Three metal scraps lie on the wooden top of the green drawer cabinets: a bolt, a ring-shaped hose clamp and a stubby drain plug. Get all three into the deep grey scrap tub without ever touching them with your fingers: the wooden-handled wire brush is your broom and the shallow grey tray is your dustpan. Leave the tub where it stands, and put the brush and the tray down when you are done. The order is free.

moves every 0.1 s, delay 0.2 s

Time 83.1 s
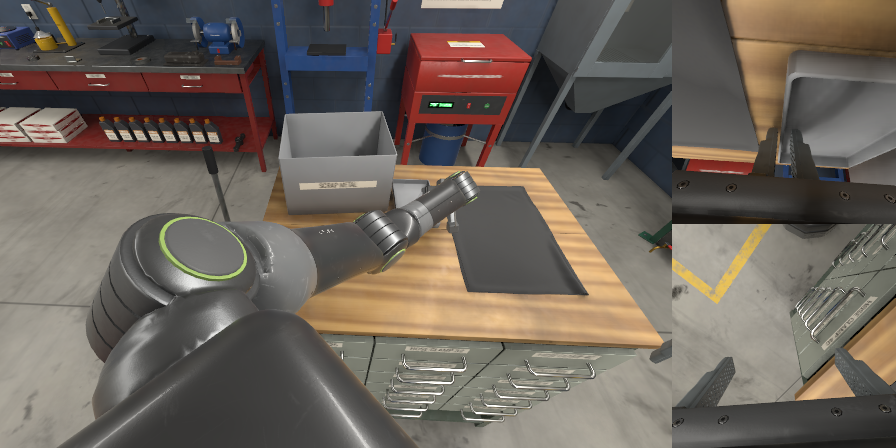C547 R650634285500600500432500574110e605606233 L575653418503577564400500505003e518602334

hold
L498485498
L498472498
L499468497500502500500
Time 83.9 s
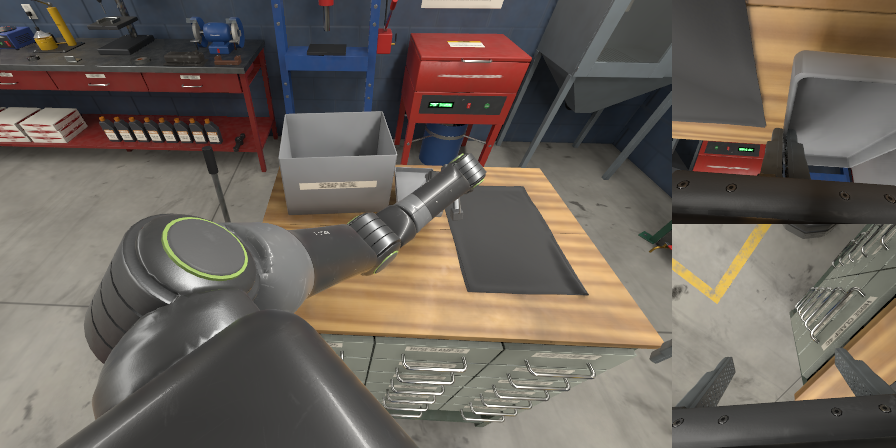C547 R650634285500600500432500574110e605606233 L575639415508577563401500513002e514606334

R491503505506500506460 L502493470501517500500
R486508510510499508460 L501496468500517500500
R481511514512499510463 L501497467500518500500
R477511515513499512500 L500499466500518500500
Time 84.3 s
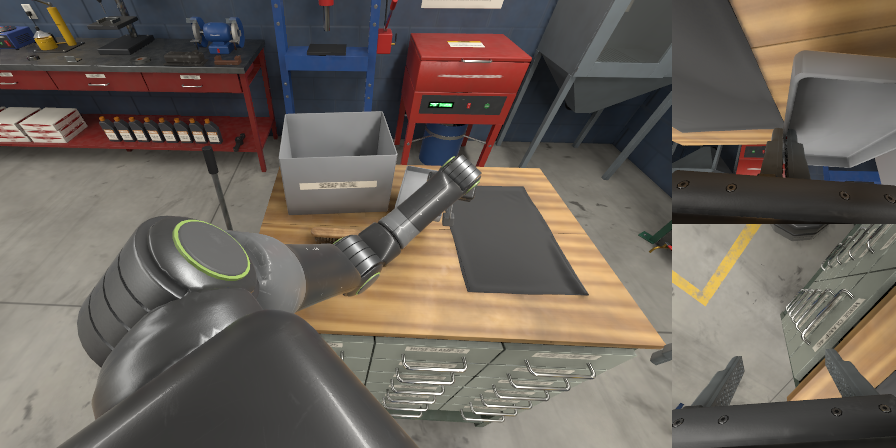C547 R646637288492599509432488573075e605608231 L577636403525576560407501537002e506616328

R475511516513498512500 L499500465500517500500
R474511516513498512500 L498500464500517500500
R473510515513498512500 L498500464500518500500
R473509514513497512500 L497501464500518500500
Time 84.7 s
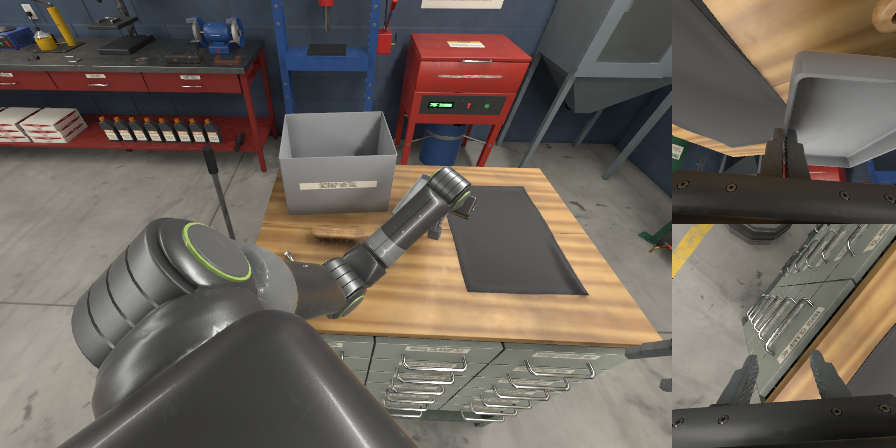C547 R636642296474593527435462566052e603612228 L576636388540576551421501561002e499624321

R473509513513497512500 L495501463500517500500
R472508513512497513500 L494501462500517500500
R471506512512497513500 L493502462500518501500
R471505511512497512500 L492502461500518500500
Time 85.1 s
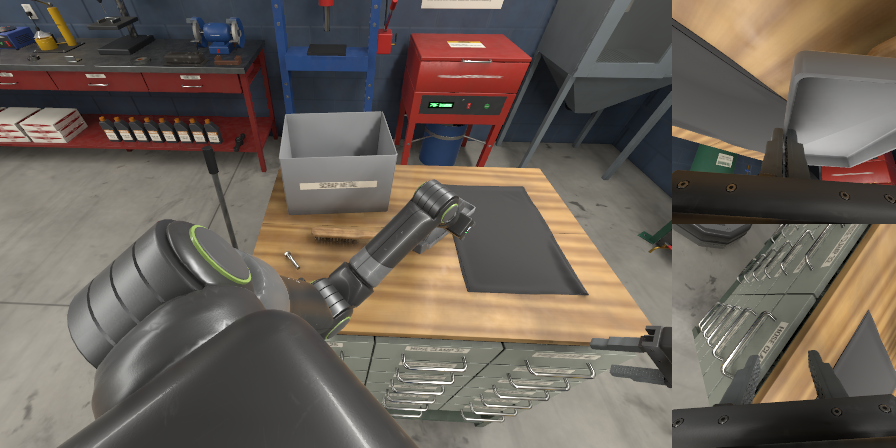C547 R624646303455579542442439554052e599616226 L575637372552576538440501580002e493630314

R470505509512497512500 L490502460500518500500
R469502508512497513500 L489502460500517500500
R468501506511496513500 L487502459500517500500
R468500505511496513500 L485502458500518500500
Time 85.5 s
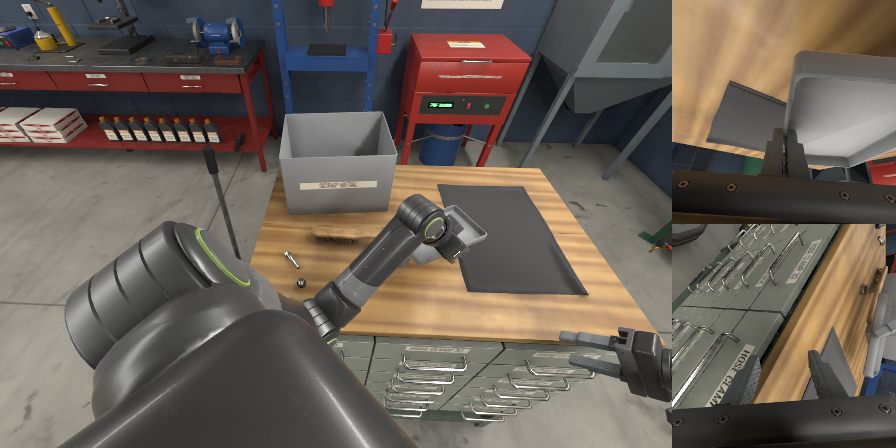C547 R611648307439560552454420539052e594621225 L571638355560576523464500593002e487635306

R467499504511496513500 L483501458500518500500
R466497502510496513500 L480501457500518500500
R466494500510496513500 L477502456500518500500
R464491497510495514500 L474502455500517500500
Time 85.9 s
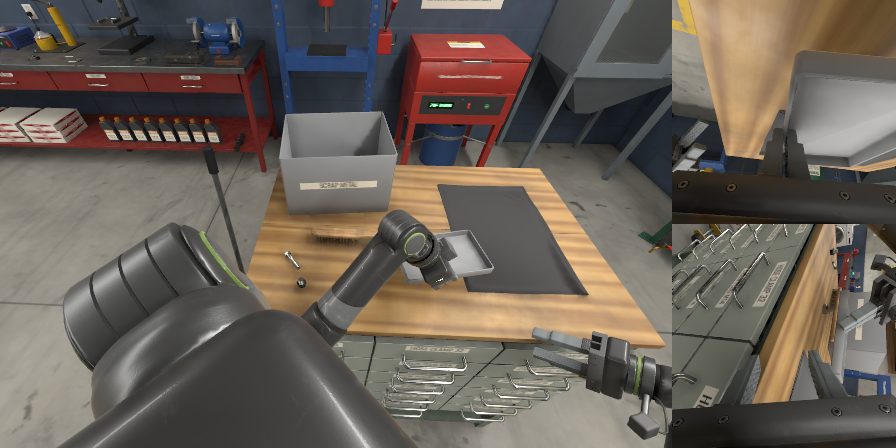C547 R597648310426538556470407522052e587625225 L563639336564576506491500600002e481639296

R463488495510495514500 L470501456500517501500
R462486494509496514500 L468500459500516501500
R463485493508496513500 L468499463500514500500
R469487496506496510500 L473499473500510500500
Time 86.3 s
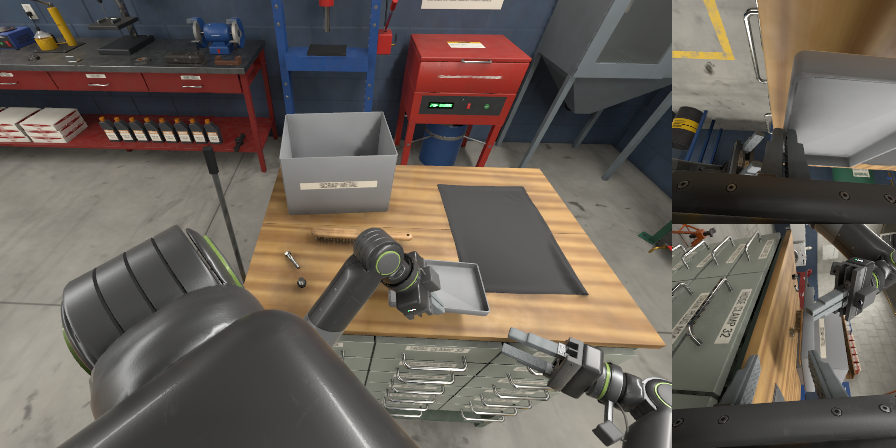C547 R581644308417513554489401507052e578630223 L551639318563577490516500599002e472642285

R478491499504497506500 L481499483499507500500
R489495501502499503500 L491500492499504501500
R497499500 L498500498
hold
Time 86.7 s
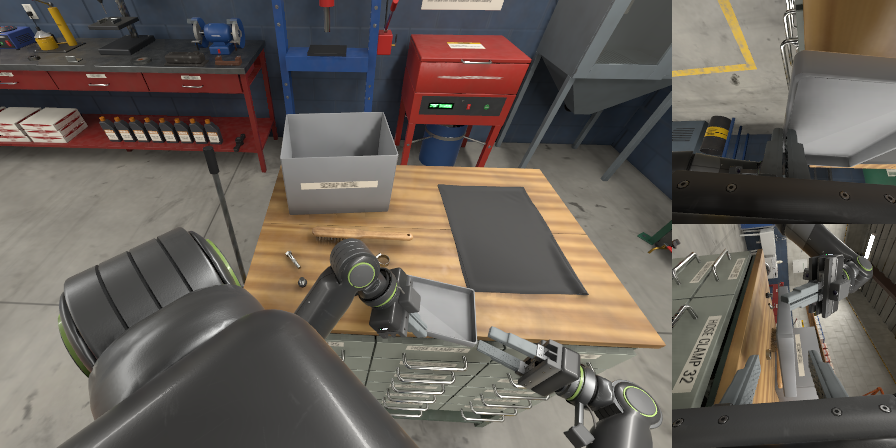C547 R572640308414500551500400500052e572633224 L543639310562577482527500596002e466642282

hold
L499499499501500499500
L498499499
R498499498
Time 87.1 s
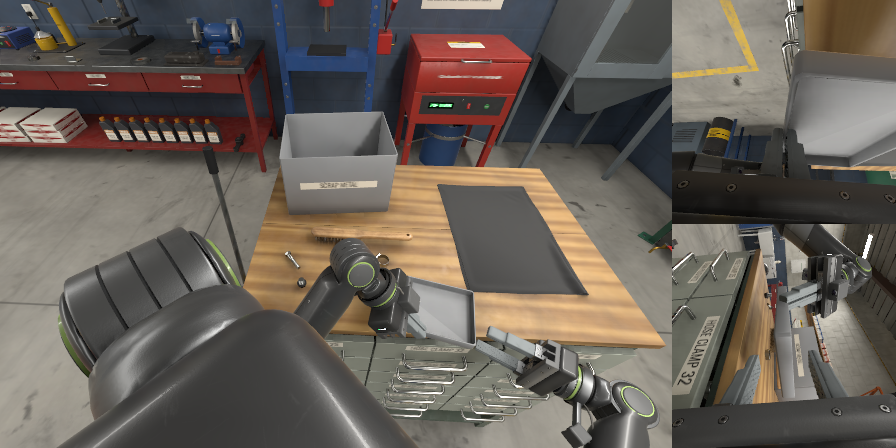C547 R571640308414500552500400500052e571633224 L543639310562577482528500596002e465642282

R498499498
R499499498 L500499499
hold
hold
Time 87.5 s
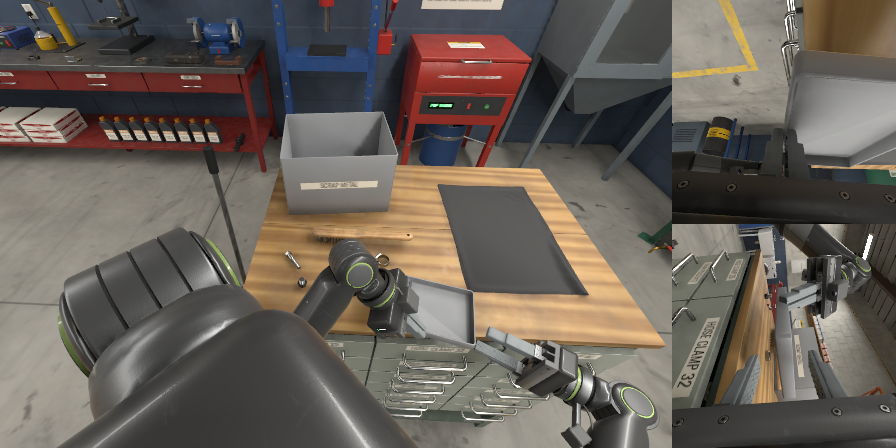C547 R571640307414500552500400500052e571633223 L543639310562577482528500596002e465642282

R491499504
R484499509
R482499510
R484499509
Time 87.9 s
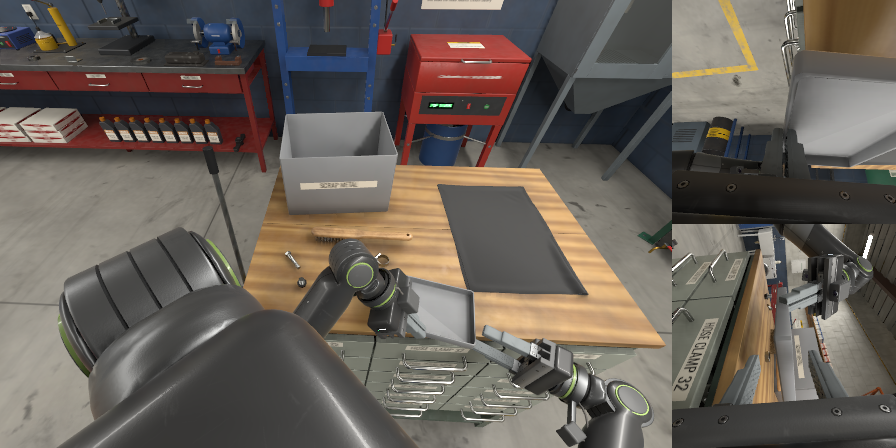C547 R567640310414500551500400500052e568633225 L543639310562577482528500596002e465642282

R487499507
R490500504
R495500501
hold
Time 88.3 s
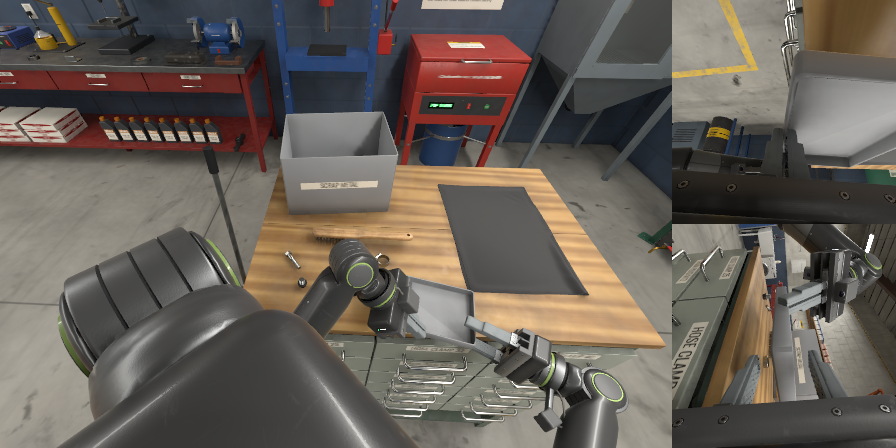C547 R562640313414500551500400500052e564633227 L543639310562576482528500596002e465642281

hold
R499499499500500500460
R499499499500500500460
R500499499500500500460
R500499498
R500499498500500500460
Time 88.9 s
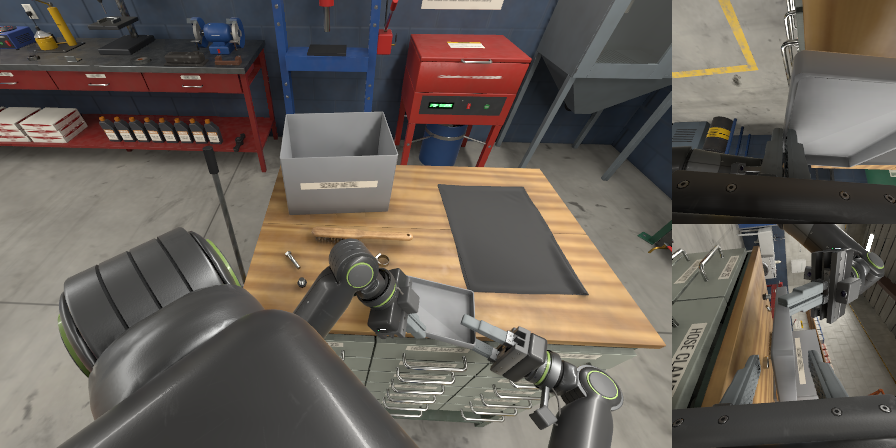C547 R561640314414500551500400500046e563633228 L543639310562577482528500596002e465642282

R499499498500500500469
hold
hold
hold
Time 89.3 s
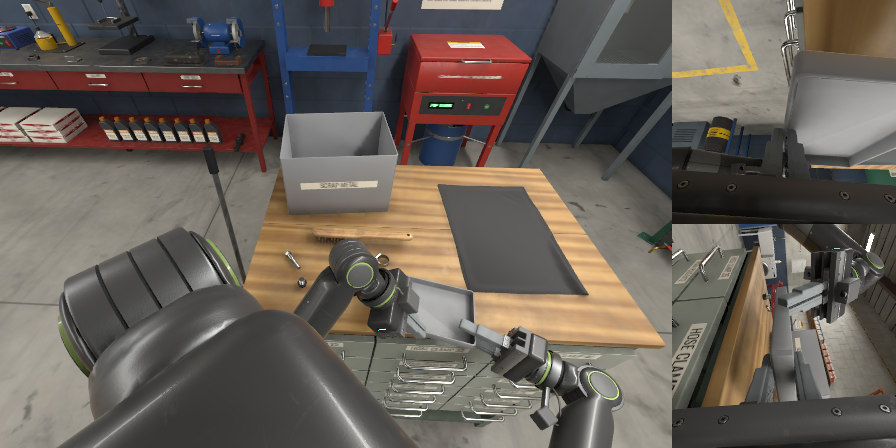C547 R561640313414500552500400500020e563633227 L543639310562577482528500596002e465642282

hold
hold
hold
L500499499500500500523
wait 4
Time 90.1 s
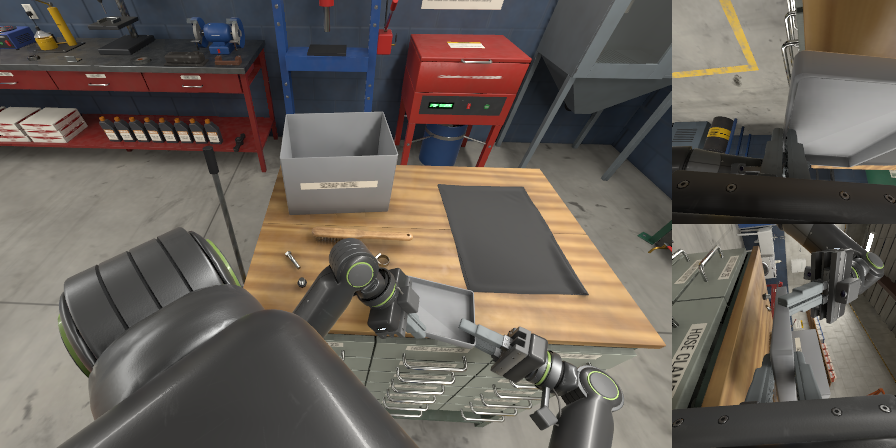C547 R561640313414501552500400501020e563633227 L543639310562577482528500596016e465642282

hold
R500499499 L499493498
L500482498
L500474499500500500522
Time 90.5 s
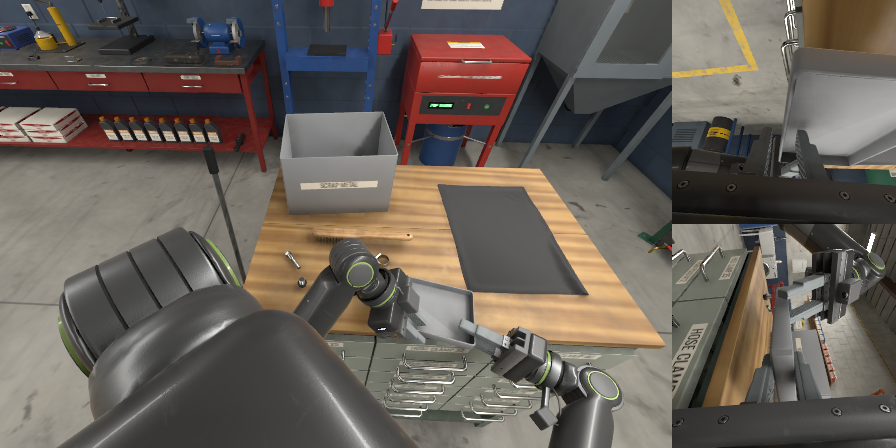C547 R561640313414501551500400501020e563633228 L543638310562576482528500596025e466642283

L500473500
R503499493 L499480506
R508499484 L497491515499500501500
R511501472500501501500 L494501526
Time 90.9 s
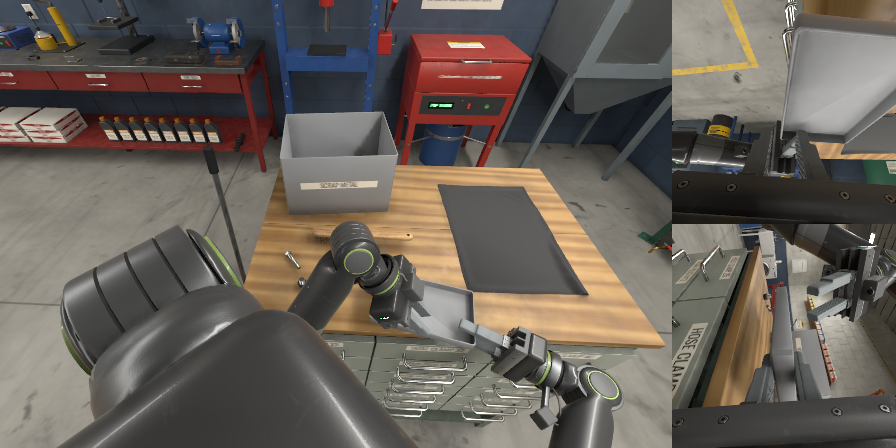C547 R562640312414501551499400501020e563633227 L543628311562577482527500596027e468640294

R512503461500501502500 L492507537
R506508456500500502500 L491509543499499500500
R495513457500498502500 L490507546499497500500
R482519465500495501500 L490504548500497500500
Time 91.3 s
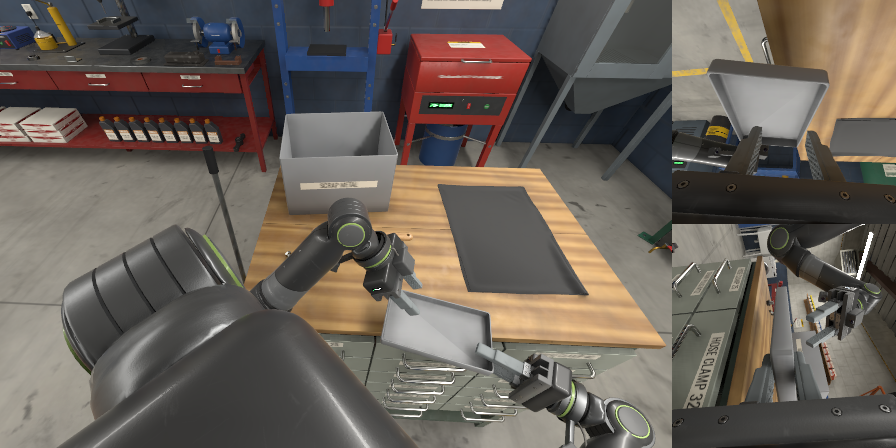C547 R567642297415500552501400502020e564637214 L540630327561577481527502596047e453632315

R470523476500491501500 L490501548501496499500
R464526490501488500500 L490499549501495499500
R464527503502487499500 L489496549501495499500
R473522511502489499500 L489494548501495498500
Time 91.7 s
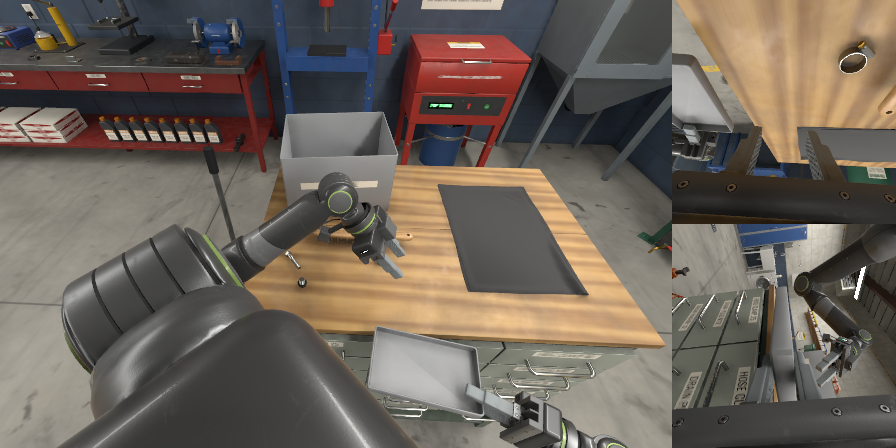C547 R555652287409499542501400502020e556639211 L536631349562577485521502598047e440619331

R486515513501493499500 L489493547501494498500
R496509512500496499500 L490495544501494498500
R499503511 L491500538501495498500
R500499508 L493506527501496499500
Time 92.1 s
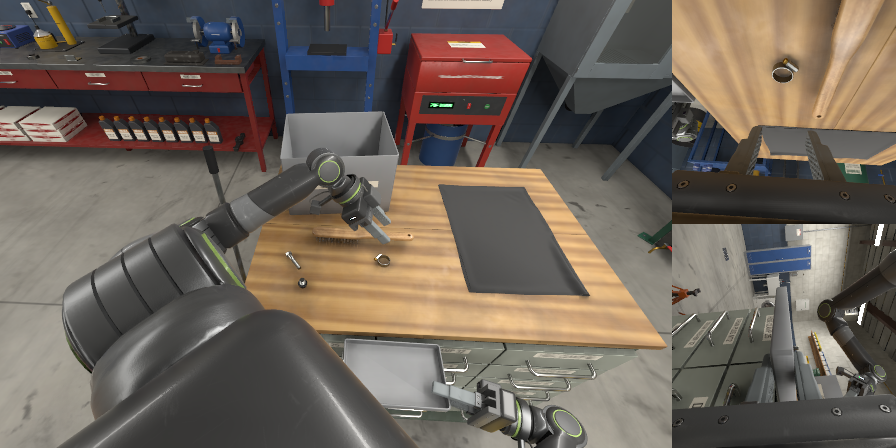C547 R548660292405500530500400500020e557636221 L531629370565575490513501599047e434607339

L496513514501497499500
L498512505
L499506500501499500500
R500499499 L500500498
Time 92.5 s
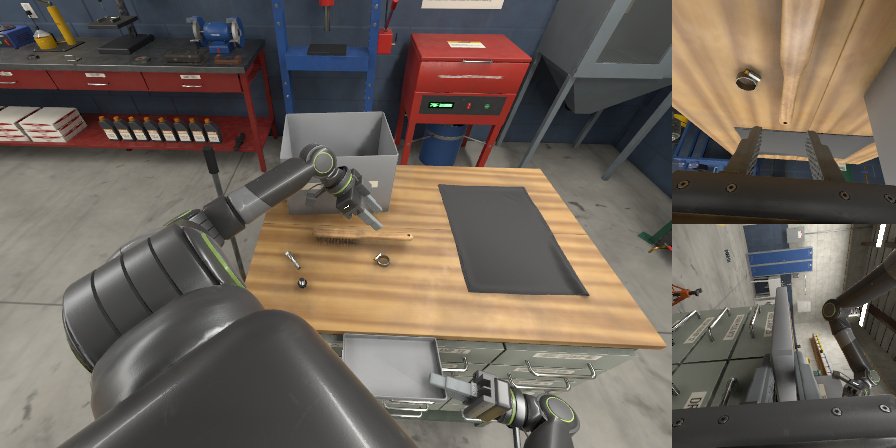C547 R548660295405501530499400501020e558635223 L529634379567574493509501600047e434607339

hold
hold
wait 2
R501498499 L501499499
L502499499
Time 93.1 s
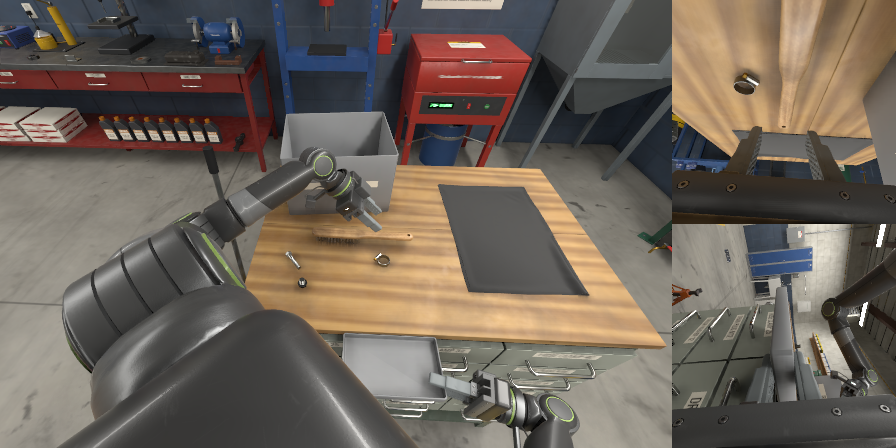C547 R548660295405501530499400500020e558635223 L529634379567574494509500600047e434607339

R501499499
hold
hold
R500499498 L499512500
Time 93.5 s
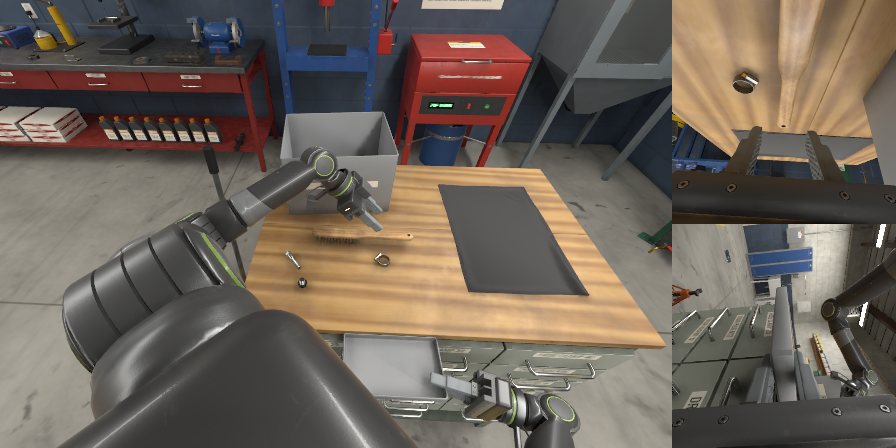C547 R548660295404501530499400500020e559635223 L529634379567574494509500600047e435608339

L500524501500501500500
L500527500
L500525499
L500520498
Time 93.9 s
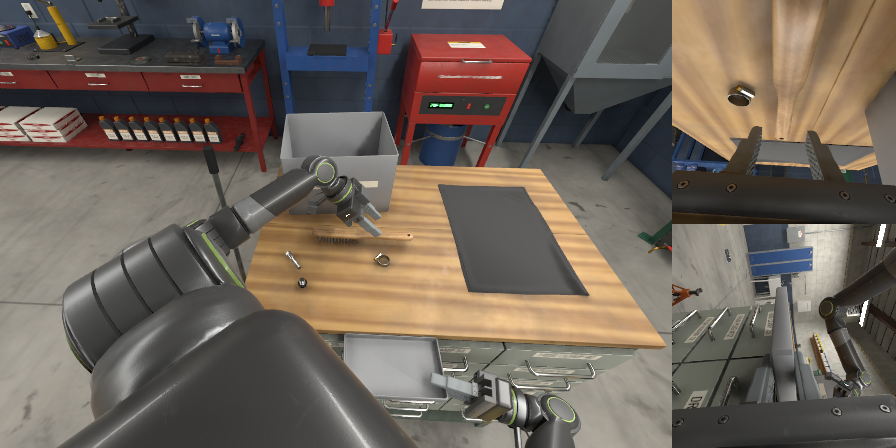C547 R548660295405501530499400501020e559635223 L529643380567574493510500600047e437612336

L500514498
L499507498
hold
hold
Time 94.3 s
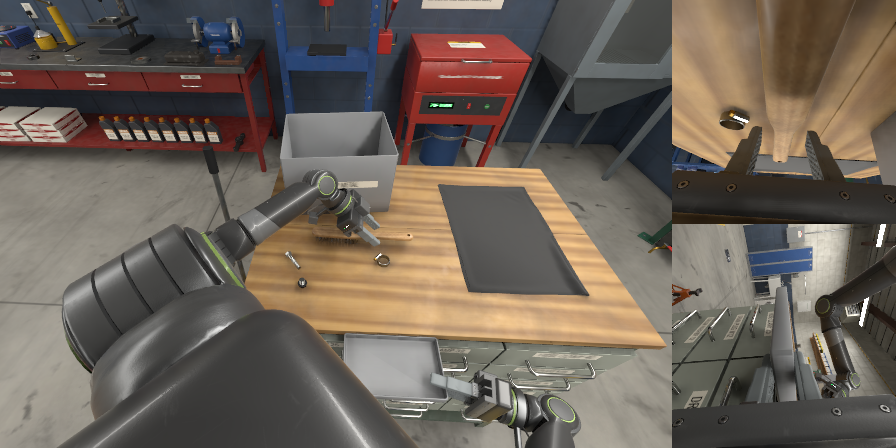C547 R548660295405501530499400501020e559635223 L529650379567574494510500600047e439615333

L500498499500500500460
L500498498500500500460
L500499498500500500460
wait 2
L500498499500500500466
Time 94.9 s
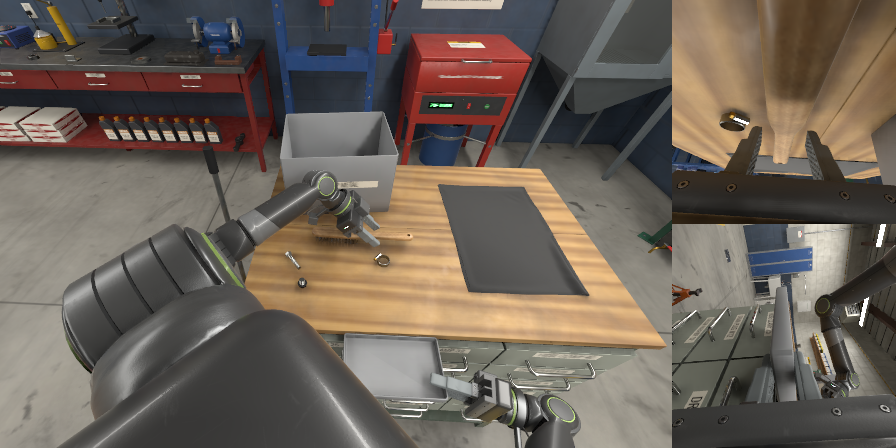C547 R548660295405501530499400501020e559635223 L529650379567574493510500600041e439615333

hold
hold
hold
hold
